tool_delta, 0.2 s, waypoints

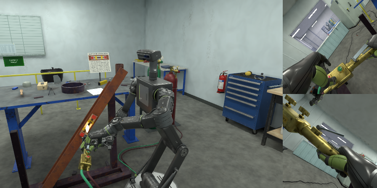R -417 772 1101, -70 58 -42, -52 -81 -25, 0, tips 76 59 100, 20 34 82, 6 28 75, -8 25 73, -19 26 74. L -296 630 953, -35 91 -22, 93 37 7, 25, tips 16 -19 124, 15 -75 125, 6 -43 74, -10 -41 66, -21 -39 59. Base. Camera 1606, 0 29 96, 100 -1 0

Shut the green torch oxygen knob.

R500502496502502504500t492521489i500498497m500501496r500500498l502500495 L487502499500500482501t500501500i500500500m500500500r500500500l500500500
